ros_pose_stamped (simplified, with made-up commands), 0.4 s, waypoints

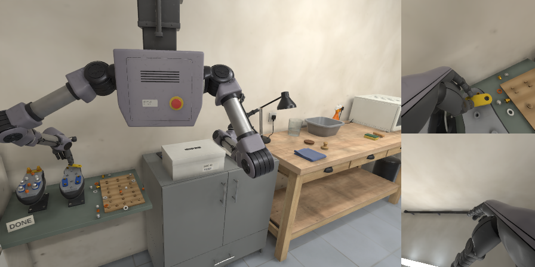R 237 -422 567, 2 -73 68, 82 40 41, 96, tips 15 -12 123, 26 105 124, 5 106 125, -16 106 122, -40 102 103. L 347 518 206, 1 -20 -98, -92 -39 7, 0, tips 14 -40 124, 22 -61 126, 5 -45 63, -12 -43 56, -28 -40 51. Base. Camera -862 -35 813, 93 -12 -34, -12 -99 3
right_pose: {position: {x: 0.2368, y: -0.4222, z: 0.5669}, orientation: {x: 0.349, y: 0.191, z: -0.420, w: 0.816}}
right_gripper: {position: 0.0960}
right_thumb: {thumb_x: 0.0150, thumb_y: -0.0121, thumb_z: 0.1231}
right_index: {index_x: 0.0259, index_y: 0.1054, index_z: 0.1244}
right_middle: {middle_x: 0.0050, middle_y: 0.1063, middle_z: 0.1253}
right_ring: {ring_x: -0.0161, ring_y: 0.1062, ring_z: 0.1217}
right_little: {little_x: -0.0397, little_y: 0.1020, little_z: 0.1032}
left_pose: {position: {x: 0.3474, y: 0.5178, z: 0.2062}, orientation: {x: 0.833, y: -0.544, z: 0.062, w: 0.082}}
left_gripper: {position: 0.0000}
left_thumb: {thumb_x: 0.0138, thumb_y: -0.0399, thumb_z: 0.1240}
left_index: {index_x: 0.0217, index_y: -0.0607, index_z: 0.1256}
left_middle: {middle_x: 0.0050, middle_y: -0.0452, middle_z: 0.0627}
left_ring: {ring_x: -0.0118, ring_y: -0.0430, ring_z: 0.0560}
left_little: {little_x: -0.0278, little_y: -0.0404, little_z: 0.0507}
base: {forward: 0.0000, left: 0.0000, turn_left: 0.000}

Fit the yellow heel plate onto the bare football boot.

right_pose: {position: {x: 0.2369, y: -0.4232, z: 0.5671}, orientation: {x: 0.349, y: 0.191, z: -0.420, w: 0.816}}
left_pose: {position: {x: 0.3555, y: 0.5393, z: 0.2028}, orientation: {x: 0.857, y: -0.498, z: 0.099, w: 0.092}}
left_gripper: {position: 0.0006}
left_thumb: {thumb_x: 0.0157, thumb_y: -0.0460, thumb_z: 0.1221}
left_index: {index_x: 0.0216, index_y: -0.0544, index_z: 0.1238}
left_middle: {middle_x: 0.0050, middle_y: -0.0442, middle_z: 0.0647}
left_ring: {ring_x: -0.0118, ring_y: -0.0422, ring_z: 0.0568}
left_little: {little_x: -0.0278, little_y: -0.0394, little_z: 0.0527}
base: {forward: 0.0000, left: -0.0001, turn_left: 0.000}
